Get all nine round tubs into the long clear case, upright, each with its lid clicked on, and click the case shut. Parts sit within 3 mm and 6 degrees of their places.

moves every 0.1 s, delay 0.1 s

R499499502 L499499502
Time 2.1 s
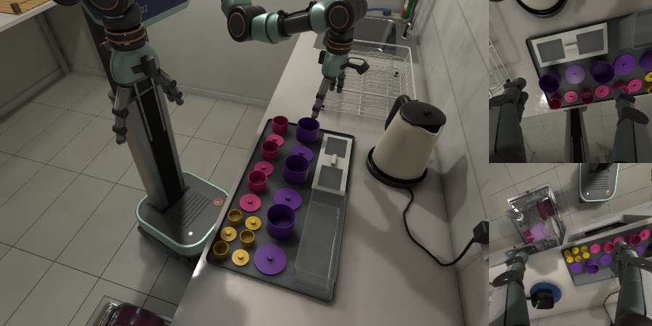C547 R456594368500600500554500584126t500425646i512574647m488574647e392488380 L560625427500600500446500416126t500575645i512426647m488426647e504593478

R499496502 L499496502
R499489502e503490501 L499490502e502489500
R499481501e503481500 L500481501e502480500
R499476502e503477501 L500475502e502476500
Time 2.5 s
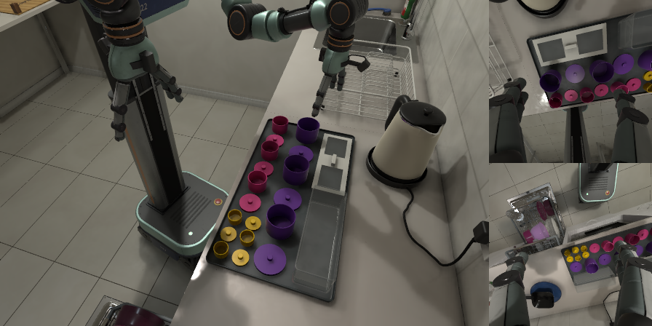C547 R456589368500600500554500584126t500425646i512574647m488574647e392484381 L560621427500600500446500416126t500575645i512426647m488426647e504589478

R499474502e502477502 L499474502e502476499
R499476502e502478501 L499477502e502478500
R499480502e504479499 L500480501e501478500
R499488502e506484497 L500488502e501483501
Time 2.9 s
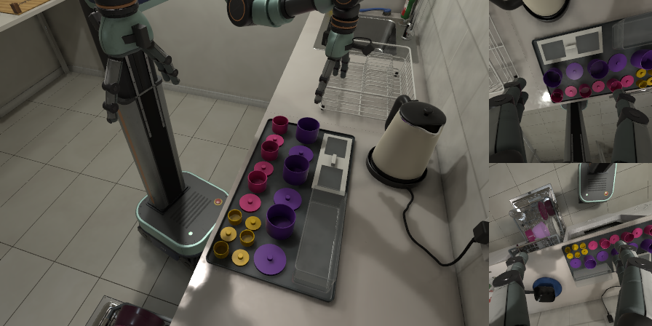C547 R456579368500600500554500584126t500425646i512574647m488574647e392475381 L560611427500600500446500416126t500575645i512426647m488426647e505579477

R500496501
hold
hold
hold
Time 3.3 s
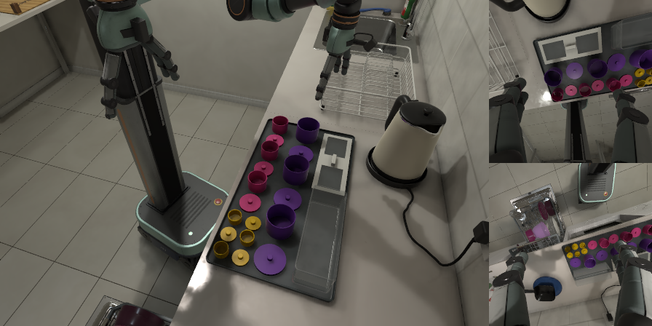C547 R456579368500600500554500584126t500425646i512574647m488574647e392473380 L560610427500600500446500416126t500575645i512426647m488426647e504578478

hold
hold
hold
R501500503500499499500
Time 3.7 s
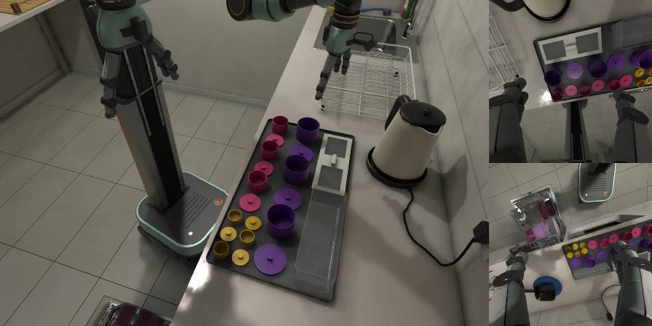C547 R456579368500600500554500584126t500425646i512574647m488574647e392473380 L560610427500600500446500416126t500575645i512426647m488426647e504578478

R503500503501497497500
R505500503502496496500
R506501503502495496500
R507502504503494495500
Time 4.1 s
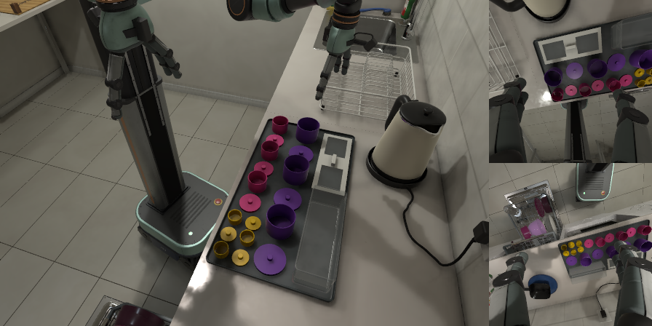C547 R458579369505600503549495587126t500425646i512574647m488574647e392474379 L560610427500600500446500416126t500575645i512426647m488426647e504578478

R509501505503494493500
R511501505503493492500
R512501505503492491500
R513501504502491490500
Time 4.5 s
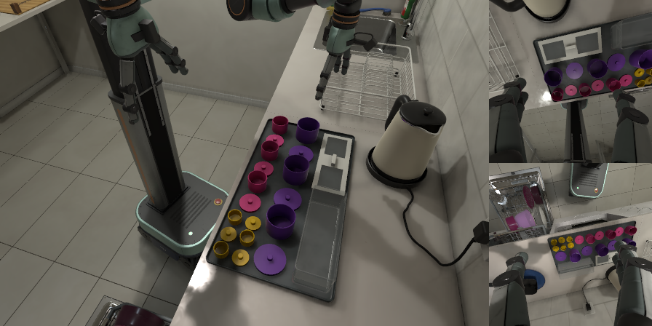C547 R464580370516598509538486591126t500425646i512574647m488574647e389477376 L560610427500600500446500416126t500575645i512426647m488426647e504578478

R514501504502490489500
R515500504502490488500
R516499503502490487500
R517499503501490486500
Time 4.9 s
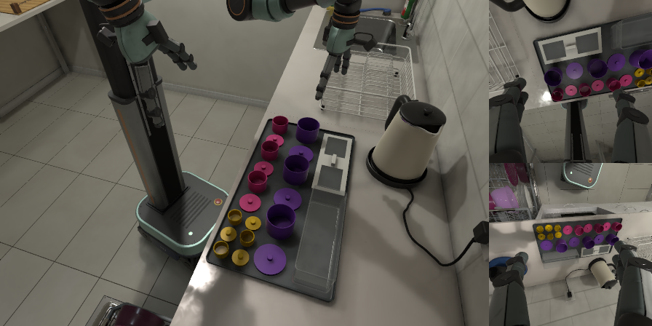C547 R471581371531594516521477595126t500425646i512574647m488574647e386483372 L560610427500600500446500416126t500575645i512426647m488426647e504578478

R518498502500490484500
R519497501498490483500
R518496499497491483500
R518495497496491482500
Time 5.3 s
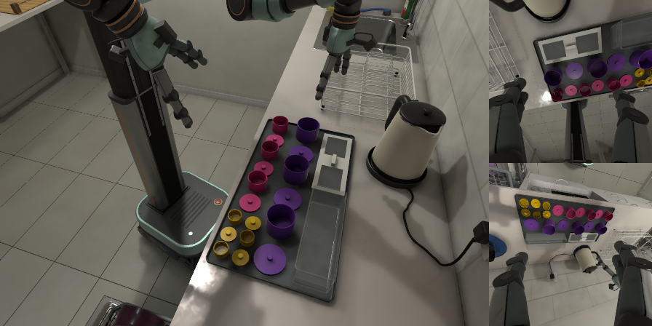C547 R480580371550584520500477597126t500425646i512574647m488574647e383490368 L560610427500600500446500416126t500575645i512426647m488426647e504578478

R518494495495491481500
R517493492493493481500
R515493489491495481500
R514492487489496481500
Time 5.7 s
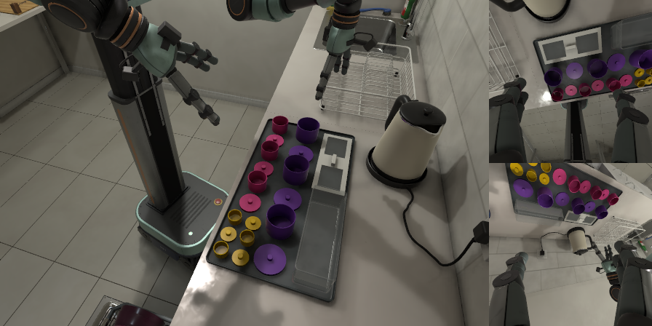C547 R489577367570569519484489598126t500425646i512574647m488574647e378499364 L560610427500600500446500416126t500575645i512426647m488426647e504578478

R513492485488497481500
R510493483487499482500
R508495479485501483500
R505495477484503485500e489526496 Le501498500
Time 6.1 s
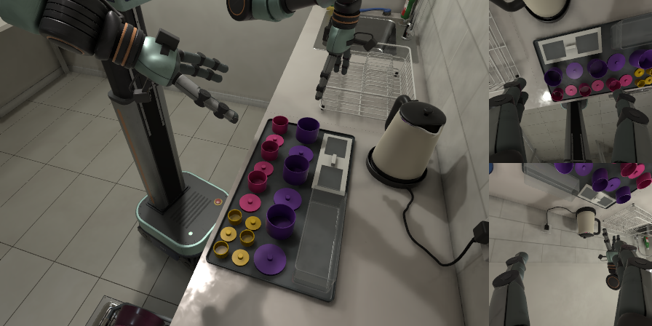C547 R495575358586551509482513598126t500425646i512574647m488574647e372512361 L560610427500600500446500416126t500575645i512426647m488426647e505578478

R502496474483504487500 L499498501
R498499473482506489500e489525498
R495502472481508490500e488532499
R491504468479510493500e487533501
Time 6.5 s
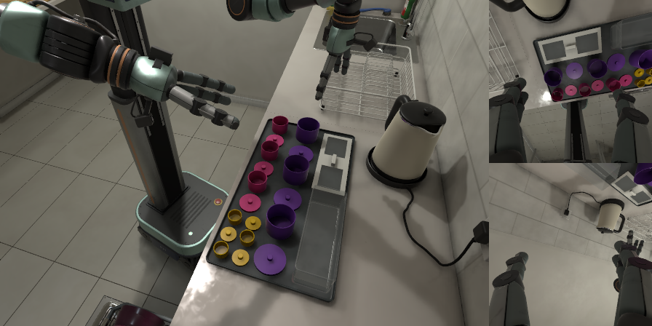C547 R496574345593534490495540591126t500425646i512574647m488574647e368523360 L560610427500600500446500416126t500575645i512426647m488426647e504578478

R487507469480511496500e488530502
R484510470481512499500e490529504
R480514470482513502500e491529505
R477517472483514504500e490528506
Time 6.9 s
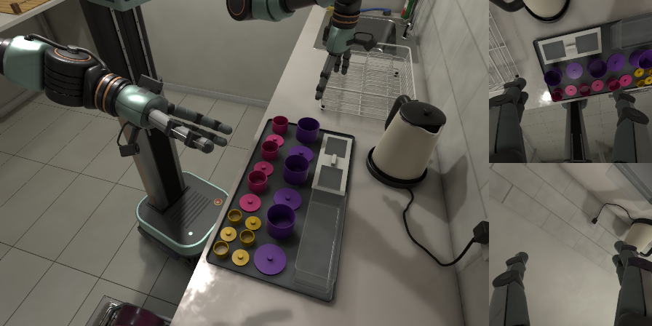C547 R490579329590526465511564576126t500425646i512574647m488574647e363536362 L560610427500600500446500416126t500575645i512426647m488426647e504577478

R474520473483514507500e490529508
R472523475484514510500
R468526477486514513500
R465529479488514515500
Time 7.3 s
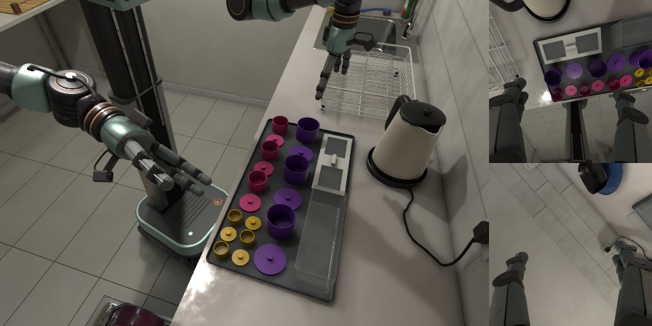C547 R478590317576527441515582556126t500425646i512574647m488574647e359549366 L560610427500600500446500416126t500575645i512426647m488426647e504578478

R462531479490515518500
R458533476494516519500
R451535471498519520500
R442538462504524520500
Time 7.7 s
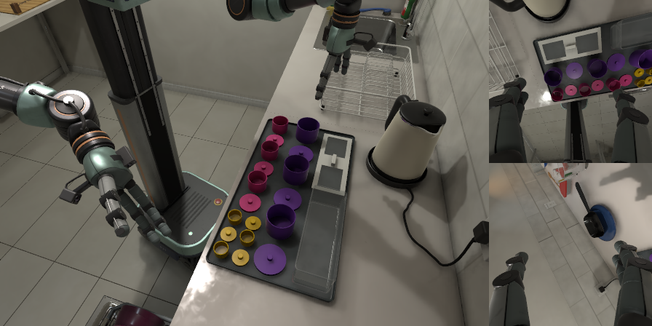C547 R458606304549538422502589545126t500425646i512574647m488574647e356560371 L560610427500600500446500416126t500575645i512426647m488426647e505577478

R441534460510525516500
R442530464514525511500
R448525472516524507500
R454523481517523505500
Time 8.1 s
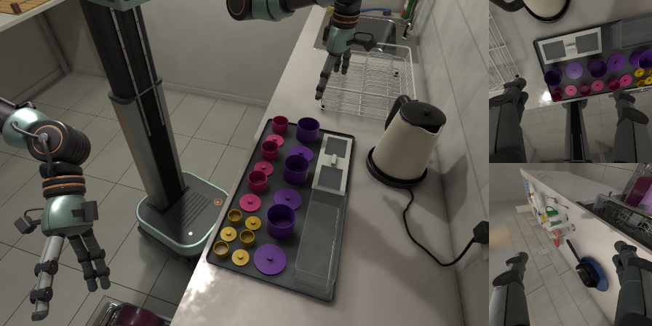C547 R433621288511560421506579560126t500425646i512574647m488574647e359565372 L560610426500600500446500416126t500575645i512426647m488426647e505577478

R460522489518520503500
R465522497519518502500
R471519503519515501500
R477518508519514499500
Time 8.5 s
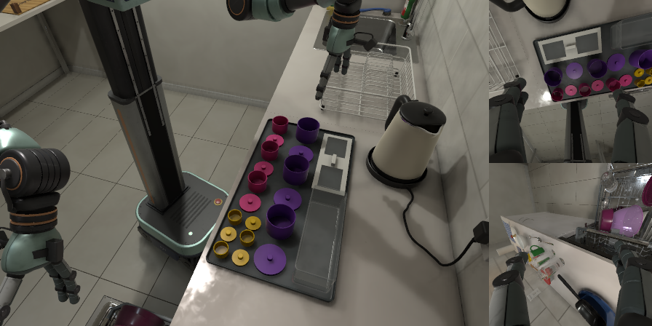C547 R417632286489580441522560577126t500425646i512574647m488574647e363569371 L560610427500600500446500416126t500575645i512426647m488426647e504578478

R483515510519512498500
R487512512518511497500
R492508512516509496500
R494505512515508495500
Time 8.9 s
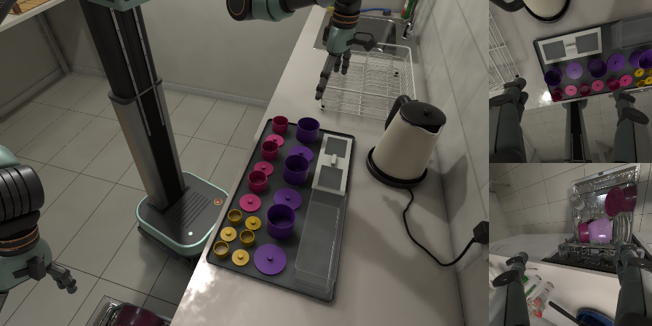C547 R412639290486593467538536585126t500425646i512574647m488574647e368571369 L560610427500600500446500416126t500575645i512426647m488426647e504578478

R496502512513507494500
R498500511511507494500
R500498509510506495500
R501497508509505495500
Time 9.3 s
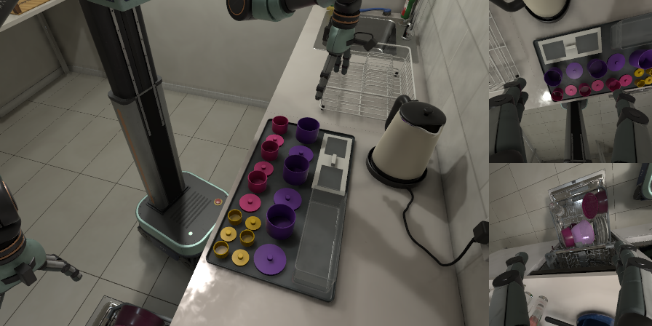C547 R411640295492599486549517586126t500425646i512574647m488574647e370570368 L560610427500600500446500416126t500575645i512426647m488426647e504578478

R501496508508505495500
R501496507507504496500
R501496506506503496500
R501496505504502497500
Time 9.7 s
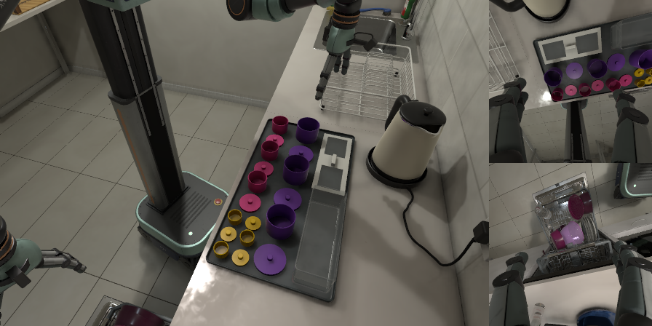C547 R412639297498600497555503584126t500425646i512574647m488574647e372570367 L560610427500600500446500416126t500575645i512426647m488426647e504578478

R501496504502501498500
R500497503501501499500
hold
hold
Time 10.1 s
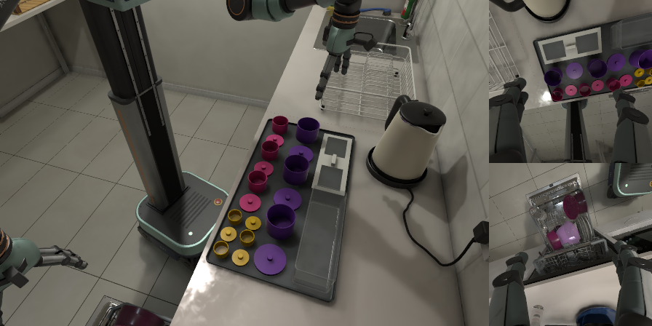C547 R413638298500600500556500583126t500425646i512574647m488574647e372569367 L560610427500600500446500416126t500575645i512426647m488426647e504578478

R499499502500500500500
hold
B500500501
B498499509
R500498503 B494499521
B490498534
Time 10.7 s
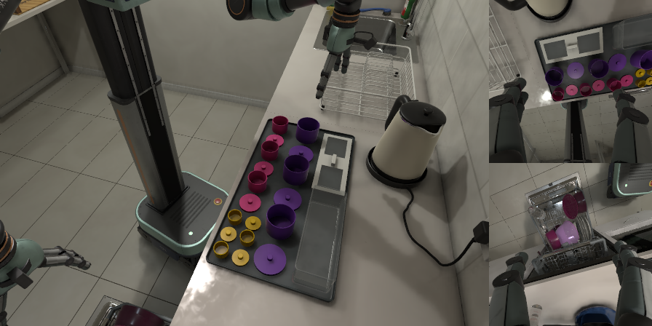C547 R418639298500600500553500585126t500425646i512574647m488574647e375569366 L561610431500600501448500414126t500575645i512426647m488426647e504578481

B486497546
B484496556
B481495564
B480495569
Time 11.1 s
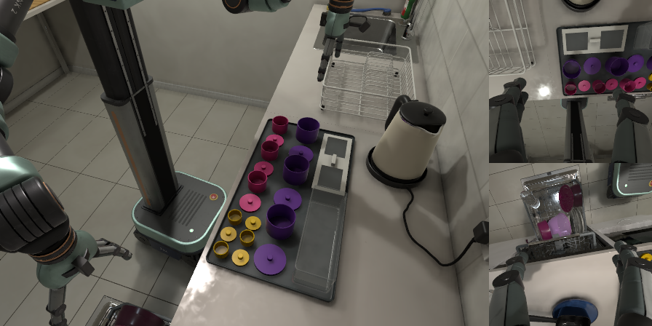C547 R442638303500600500539500592126t500425646i512574647m488574647e389569362 L562610457500600500463500407126t500575645i512426647m488426647e498578497

B479494575
B479494574
B479494572
B480495570
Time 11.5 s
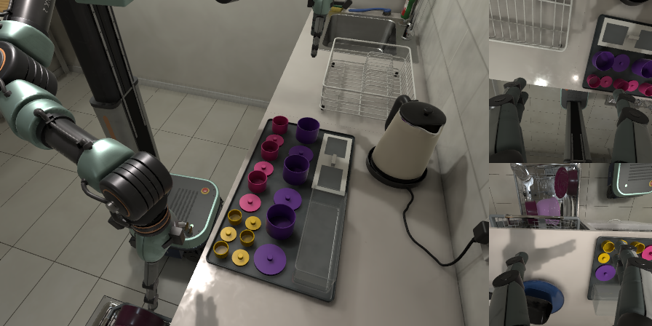C547 R475638316500600500517500599126t500425646i512574647m488574647e410570362 L557610493500600500485500401126t500575645i512426647m488426647e485578517

R498498501 B482495565
B484496558
B487497545
B491498534
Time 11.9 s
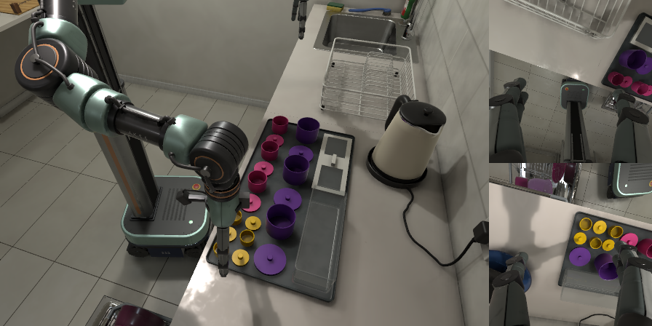C547 R498638331500600500499500600126t500425646i512574647m488574647e426570365 L547610520500600500502500400126t500575645i512426647m488426647e473577531

B494498522
B497499510
hold
hold
